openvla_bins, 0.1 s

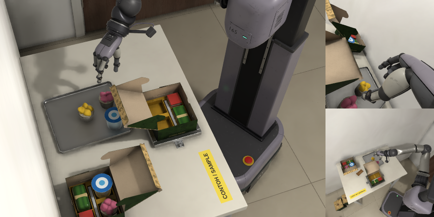R -154 -97 1454, -9 79 61, -57 46 -68, 40, tips 12 3 105, 13 75 106, 5 36 62, -8 34 55. Base. Camera 1311, 4 -57 -82

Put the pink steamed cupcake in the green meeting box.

124 131 138 127 141 126 125 128 128 128 128 128 128 128 128 128 128 128 128 128 128 128
